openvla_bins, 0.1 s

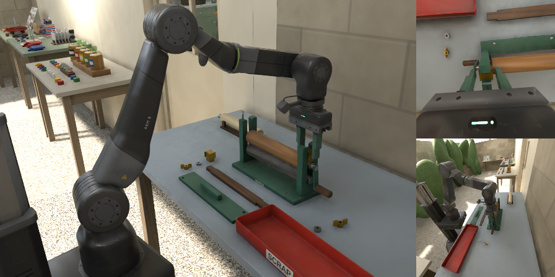R 272 33 1075, 6 92 40, -53 -31 79, 44. Base. Camera 619, -6 -92 -40

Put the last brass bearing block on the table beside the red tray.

128 128 128 128 128 128 10 128 128 128
